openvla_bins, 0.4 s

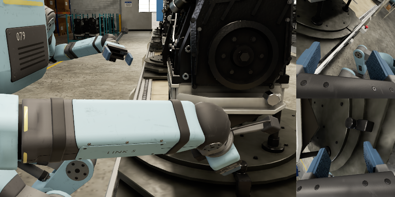R 155 112 614, 36 39 85, 32 80 -50, 68. L -124 -174 1263, 35 55 -76, -85 -15 -50, 94. Camera 1045, -1 -96 -28

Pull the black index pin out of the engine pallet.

151 122 138 80 125 108 168 128 128 128 128 128 128 255
